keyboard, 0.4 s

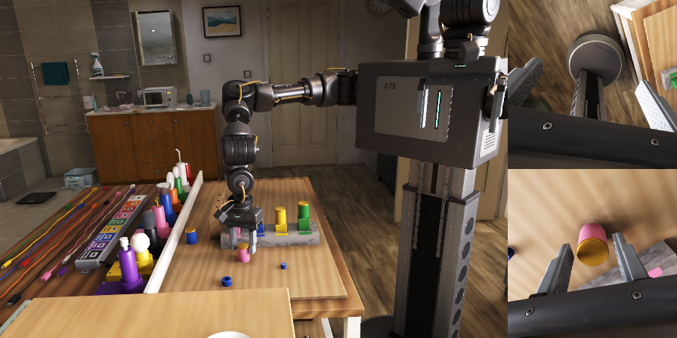R -56 527 930, 0 100 1, -91 0 41, 47. L 376 147 691, 0 100 0, -80 0 59, 110. Base. Camera 580, -2 30 95, 100 5 0

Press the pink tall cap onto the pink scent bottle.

R> f6 x40
